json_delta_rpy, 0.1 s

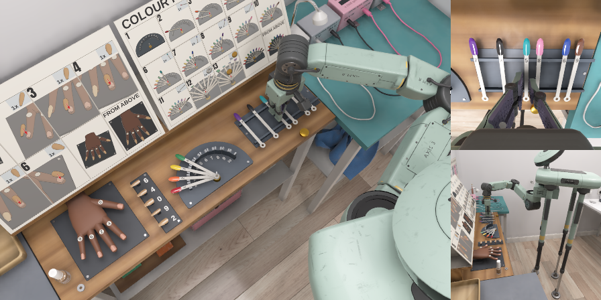R 626 51 43, 0 0 -100, 40 -91 0, 10. Base. Camera 109 338 1048, 40 -10 -91, -24 -97 1

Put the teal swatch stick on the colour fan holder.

{"arm": {"position": {"x": 0.1, "y": 0.0, "z": -2.3}}}
